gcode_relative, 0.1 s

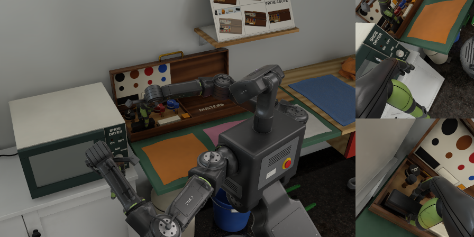R 549 148 70, 1 -1 -100, 97 -25 1, 29, tips 14 23 124, 23 67 126, 6 67 125, -10 43 55, -22 42 51. L 236 473 122, -7 6 -100, -70 71 9, 96, tips 15 12 123, 21 -106 124, 4 -106 125, -13 -107 122, -28 -104 102. Base. Camera -645 920 1056, 64 -52 -57, -63 -78 0

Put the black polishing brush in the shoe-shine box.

T1 G91 G1 X-0.6 Y-0.7 Z-0.3 A0.0 B0.0 C0.0 S13.7
